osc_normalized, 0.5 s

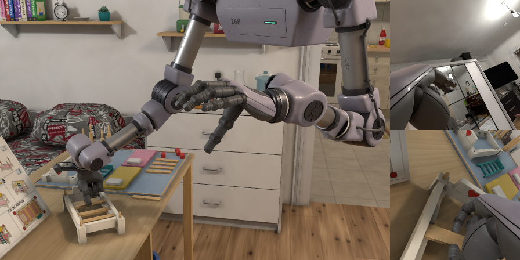R 379 -428 41, 3 29 -96, -47 -84 -27, 8, tips 15 30 108, 22 60 109, 5 44 65, -12 42 58, -27 39 53. L 476 232 478, 80 -27 -54, -56 -1 -83, 96, tips 15 12 123, 26 -105 124, 5 -106 125, -16 -106 122, -40 -102 103. Base. Camera 938 779 679, -62 -73 -28, -76 64 0

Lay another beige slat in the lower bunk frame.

[-0.006, -0.019, -0.022, -0.179, 0.028, 0.001, 1.00, 0.000, 0.000, 0.000, 0.000, 0.000, 0.000, 0.000, 0.000, 0.000, 0.000, 0.000, 0.000, 0.000, 0.000, 0.000, 0.000, 0.000, 0.000, 0.000, 0.000, 0.000, -1.00, 0.000, 0.000, 0.000, 0.000, 0.000, 0.000, 0.000, 0.000, 0.000, 0.000, 0.000, 0.000, 0.000, 0.000, 0.000, 0.000, 0.000, 0.000]
